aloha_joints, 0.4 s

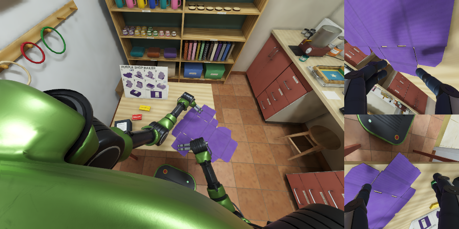R joints -40 -16 115 -21 -91 -77, 334 -2 884, 2 43 -90, -50 79 37, 126, tips 0 -75 146, 12 74 147, -12 74 147. L joints -11 24 62 -4 -54 -101, 679 24 872, 17 -63 -76, 62 67 -41, 60, tips 0 39 145, 12 -38 147, -12 -38 147. Torso joints 720. Base. Camera 96 25 1710, 46 19 -86, 38 -93 0
[-0.199, 0.419, 1.078, -0.068, -0.939, -1.769, 0.48, 0.000, 0.039, 0.145, 0.012, -0.038, 0.147, -0.012, -0.038, 0.147, -0.700, -0.275, 2.015, -0.358, -1.587, -1.341, 1.00, 0.000, -0.075, 0.146, 0.012, 0.074, 0.147, -0.012, 0.074, 0.147, 0.720, 0.000, 0.000, 0.000]

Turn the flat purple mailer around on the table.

[-0.099, 0.144, 1.543, -0.020, -1.277, -1.898, 0.48, 0.000, 0.039, 0.145, 0.012, -0.039, 0.147, -0.012, -0.039, 0.147, -0.247, -0.166, 1.940, -0.172, -1.402, -1.712, 1.00, 0.000, -0.074, 0.146, 0.012, 0.074, 0.147, -0.012, 0.074, 0.147, 0.720, 0.000, 0.000, 0.000]
